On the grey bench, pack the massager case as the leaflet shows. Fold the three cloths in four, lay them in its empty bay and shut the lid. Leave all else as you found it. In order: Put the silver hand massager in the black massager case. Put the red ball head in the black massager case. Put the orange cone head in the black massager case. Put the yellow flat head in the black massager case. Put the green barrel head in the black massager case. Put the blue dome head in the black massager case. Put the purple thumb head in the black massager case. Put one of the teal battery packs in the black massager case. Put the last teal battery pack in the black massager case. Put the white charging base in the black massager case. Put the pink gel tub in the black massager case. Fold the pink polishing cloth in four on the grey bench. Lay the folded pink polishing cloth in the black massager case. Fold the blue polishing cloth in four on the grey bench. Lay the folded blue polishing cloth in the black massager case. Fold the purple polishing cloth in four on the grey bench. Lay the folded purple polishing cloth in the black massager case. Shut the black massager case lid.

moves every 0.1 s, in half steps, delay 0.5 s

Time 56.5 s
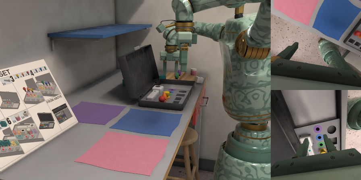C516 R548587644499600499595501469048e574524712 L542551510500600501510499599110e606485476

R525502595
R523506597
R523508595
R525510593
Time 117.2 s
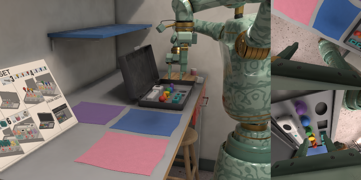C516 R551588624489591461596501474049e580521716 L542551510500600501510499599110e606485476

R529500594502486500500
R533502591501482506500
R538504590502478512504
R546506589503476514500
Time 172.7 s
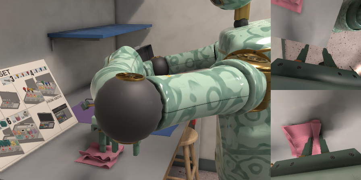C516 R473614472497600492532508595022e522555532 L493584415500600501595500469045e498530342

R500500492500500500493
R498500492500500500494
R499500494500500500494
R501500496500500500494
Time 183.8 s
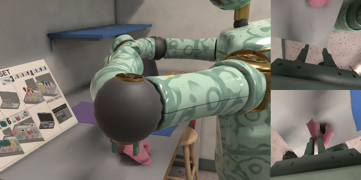C516 R488585463493600499552505585012e519537531 L493584415500600501595500469045e498530342

R463528497498490509500e500526490
R463528497499490506500e499520486
R461526498499492506500
R459524498498494509500
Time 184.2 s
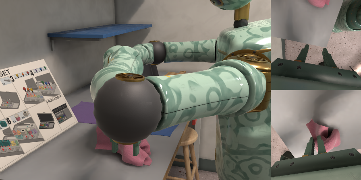C516 R479592463489599498545507589012e518541528 L493584414500600501595500469045e498530342

R459524498498494509500
R459524498498494509500
R459522498498494509500
R457522498497494507500
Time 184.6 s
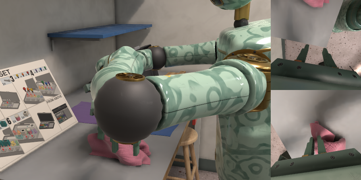C516 R471599462485599496538510592012e518545525 L493584415500600501595500469045e498530342

R455520499497494507500
R459518498498494509500
R475510499499496506500
hold
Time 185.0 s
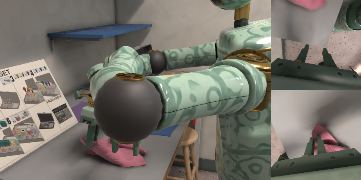C516 R461604462480598493533514593012e518549522 L493585415500600501595500469045e498530342

hold
hold
R500498500500500500516
hold
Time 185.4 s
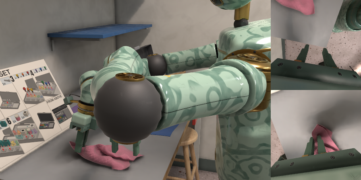C516 R452609461475596490528517595012e518551517 L493585414500600501595500469045e498530342

hold
hold
R502498502500500500528
R502494500
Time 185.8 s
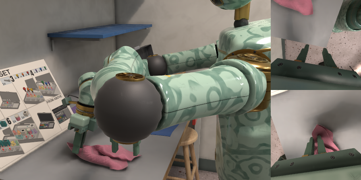C516 R452609461475596490528517595013e518551517 L493584415500600501595500469045e498530342

R502486500
R504468497
R510452500500502500500
R530452506501514494500e500478518
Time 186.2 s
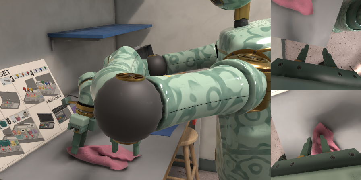C516 R452609461475596490528517595041e518551517 L493584415500600501595500469045e498530342

R549458513502526487500
R556464517503532485500
R556468517503534485497
R555476520503534485500
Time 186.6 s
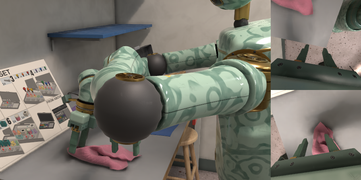C516 R452604461475596490528517595056e517547519 L493585414500600501595500469045e498530342

R553484520502534487500
R551490520500534490500
R549494519498534492500
R549498519499536494500
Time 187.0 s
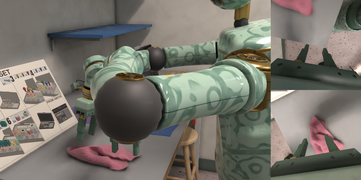C516 R463595464481598496547512588055e517542524 L493585415500600501595500469045e498530342

R547498519499536494497
R547498519497536496500e509516527
R547498519497536496500e512520528
R545498520499536494500
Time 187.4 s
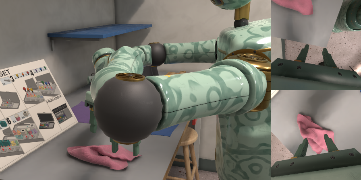C516 R474592468489599500568507573053e519541530 L493585415500600501595500469045e498530342

R543498520499534494500
R540498518497534496500
R541498520497536496497
R541500522499536496500
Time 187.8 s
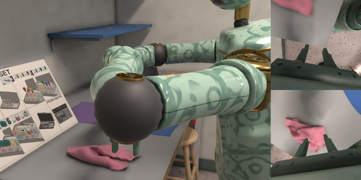C516 R484591472492600501585506552050e521544537 L493585414500600501595500469045e498530342

R539500521499534494500
R537498521497534495500
R535498522497532496500e515504526
R521500512500520498500e509498516
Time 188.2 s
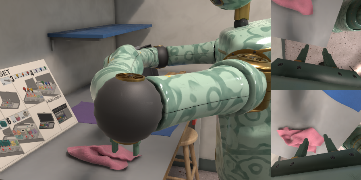C516 R493591477495600501596504527050e524547543 L493584415500600501595500469045e498530342

R507500503
hold
hold
R499514484500514500496
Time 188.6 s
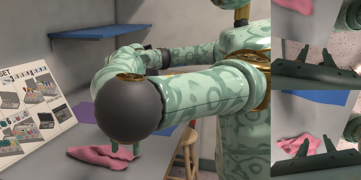C516 R501591482499600500600501500047e528549549 L493585414500600501595500469045e498530342

R495530466500530500494
R492536459500534500500e485516466
R492534461500534500500e485508468
R492534461500534502500e487510466
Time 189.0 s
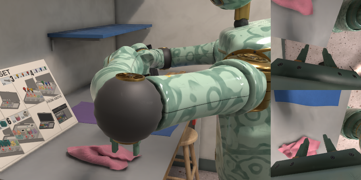C516 R503591482499600500600501494047e528549549 L493585414500600501595500469045e498530342

R494536460498534502496e489514465
R494534460498534500500e489512467
R492534461498532500500e489514465
R492536469500518502500e494516471
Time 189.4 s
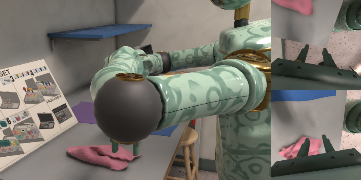C516 R501597476500600500597500474041e525553542 L493585414500600501595500469045e498530342

R495538476500506502500e496514478
R498530488e498506488
R499520496e500502498
R500512500e502502500
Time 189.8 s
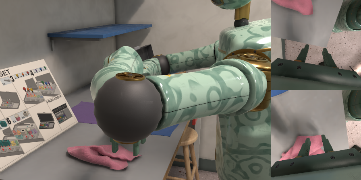C516 R500605467500600500586500450037e523555534 L493585415500600500595500469045e498530342

R502510502
hold
hold
R500504500500500498500
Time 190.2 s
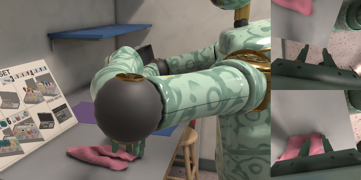C516 R499613463500600500583501445037e522557531 L493584414500600501595500469045e498530342

hold
hold
R500504502500500498494
R498504502500500498490
